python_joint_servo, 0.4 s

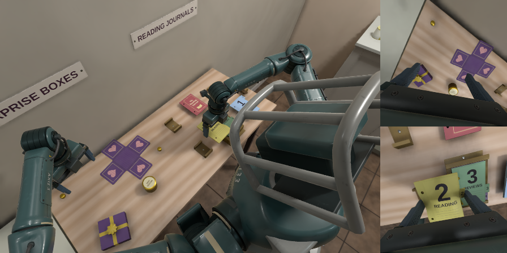R joints 107 35 -104 117 -80 80 -111, 382 -104 90, 1 0 -100, 17 -98 1, 94. L joints 131 63 -124 89 -73 93 -129, 462 410 185, 1 0 -100, 50 -87 0, 110. Torso joints 298. Base. Camera 33 274 822, 46 -34 -82, -60 -80 -1
right.servo_j([1.865, 0.610, -1.814, 2.037, -1.398, 1.403, -1.931])
right.gripper.move(0.094)
left.servo_j([2.294, 1.103, -2.173, 1.553, -1.273, 1.629, -2.253])
left.gripper.move(0.110)
torso.move(0.298)
base.move(0.000, 0.000, 0.000)

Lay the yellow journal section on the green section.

right.servo_j([1.889, 0.812, -1.874, 2.042, -1.414, 1.424, -2.130])
left.servo_j([2.294, 1.103, -2.173, 1.552, -1.272, 1.630, -2.253])
